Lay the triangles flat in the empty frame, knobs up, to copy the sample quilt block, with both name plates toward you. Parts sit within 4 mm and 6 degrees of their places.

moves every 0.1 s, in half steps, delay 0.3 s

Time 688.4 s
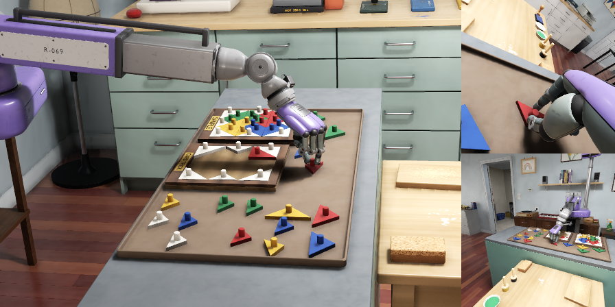C522 R536661649500600500580500440000t515539623i516563622m506536587r491531578l482532570e486608666

R498496498m500498496
R498486498m501498496r500499496l501499496
R498474500m501498496r500499496l501500496
R494460503m501498496r500499496l501500496
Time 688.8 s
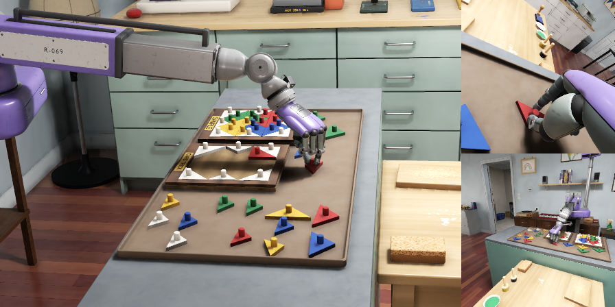C522 R536661649500600500580500440000t516540622i516563622m506536585r492531576l482532567e486608666

R485450507500498500500m500498496r500499496l501500496
R469450513500494500500m500498496r500499496l501500497
R450462521500490500500m500499496r500499496
R428478533500486500500m500499496r500500496l500500498
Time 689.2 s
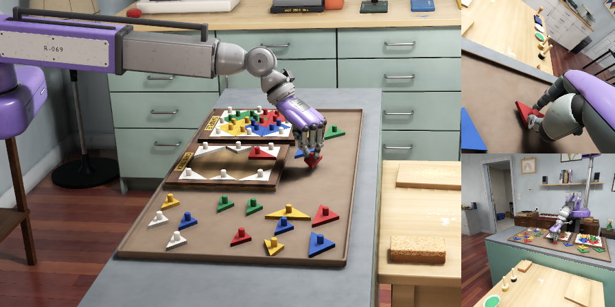C522 R535655650500600500580500441000t516539622i516562622m507534582r492529572l483531562e485601667

R411492544500484500500m500499496l500500499
R403498547500482500500m500499496r500500497
R403498547502482502500
R414498542502482502500m500500497r500500497
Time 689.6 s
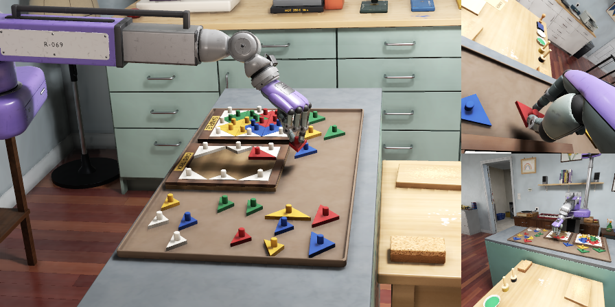C522 R523649655501600500585499447000t516539622i516562622m507533578r492529568l483531559e470597671

R426500535500486500500
R447504525500490500500
R464510517502492502500
R481526508
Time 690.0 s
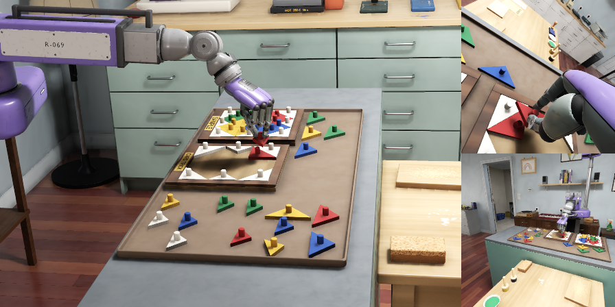C522 R504649664501600500591499459000t516539622i516562622m507533575r492529566l483531558e450597676

R490536503
R496526502500500500500
hold
hold
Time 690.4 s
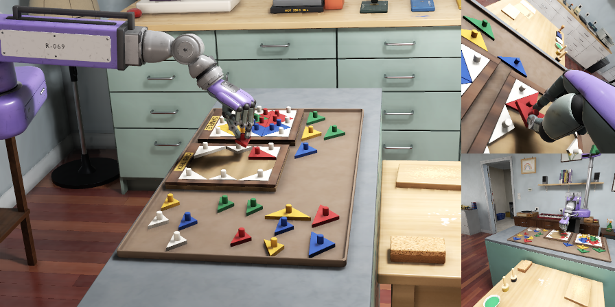C522 R497653667500600500593500463000t516539622i516562622m507533574r492529566l483531558e445601677

hold
R498506498
R498512498
R498512498
R500508500
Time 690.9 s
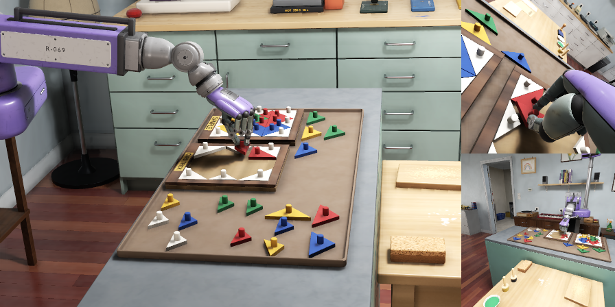C522 R497655668500600500593500463000t516539622i516562622m507533574r492529566l483531558e445602677

R505506507
R509502511
R505502509
R502502504
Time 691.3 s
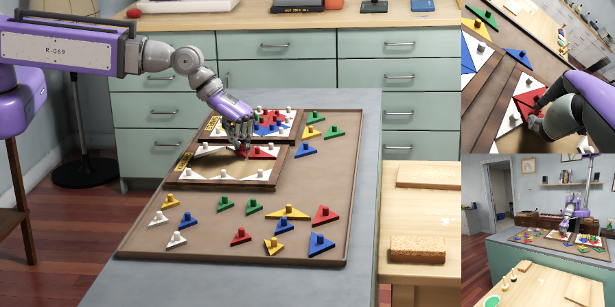C522 R497658668500600500593500463000t516539622i516562622m507533574r492529566l483531558e446604678

hold
hold
hold
R498498498t500504499i500497500m500500499r500500499
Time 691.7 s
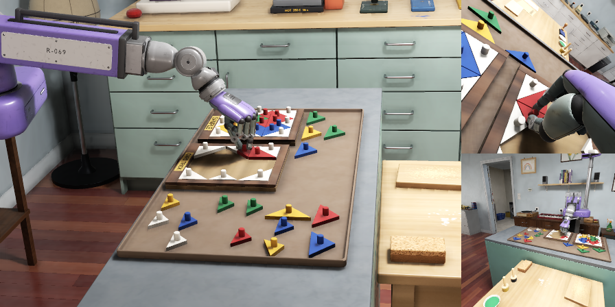C522 R499658669500600500593500463000t516539622i516562622m507533574r492529566l483531558e447604679

R498496498t499500500i500499500m500501500r500500501l500501500
Rt500499500i500501500m500500501r499500500l500500499
R498500500m500500501r500500499l500499500
Rt501499499i500501500r500500499l500499500
R500498500i500502500l500500501
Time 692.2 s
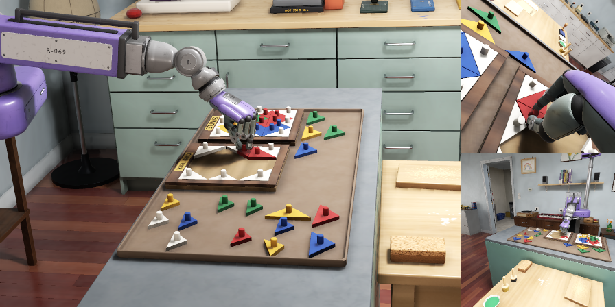C522 R499658669500600500593500463000t515538622i516562622m507533574r492529566l483532558e446604679

R500494498t500495500i499505501r500500501
R500490498t499493500m500501506r500500504l500501506
R500478498i499502500m500501503r500500505l500500505
R502466500t500496500m500500507r499502508l500501509
